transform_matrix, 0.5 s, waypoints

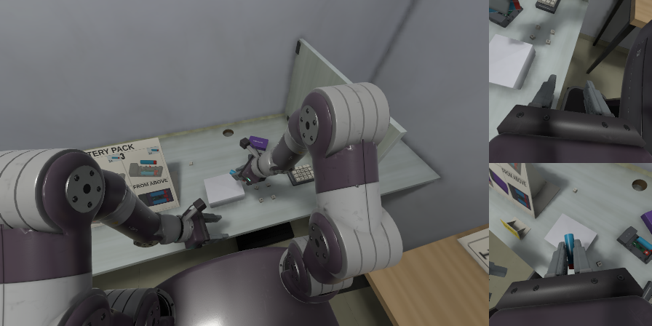R 412 -106 185, 46 45 -76, 71 -71 1, 17. L 249 -5 154, 9 -70 -71, -99 -14 1, 54. Base. Camera 14 -22 773, 59 -16 -79, -26 -96 0
right matrix: 0.537 0.707 0.460 0.412 0.542 -0.707 0.454 -0.106 0.646 0.005 -0.763 0.185; gripper: 0.017
left matrix: 0.106 -0.990 0.092 0.249 -0.704 -0.140 -0.696 -0.005 0.702 0.009 -0.712 0.154; gripper: 0.054
base: 0.000 0.000 0.000

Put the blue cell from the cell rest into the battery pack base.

right matrix: 0.537 0.707 0.460 0.412 0.543 -0.707 0.453 -0.106 0.646 0.007 -0.764 0.186; gripper: 0.000
left matrix: 0.105 -0.990 0.093 0.249 -0.703 -0.140 -0.697 -0.005 0.703 0.008 -0.711 0.154
base: 0.042 -0.097 -0.002
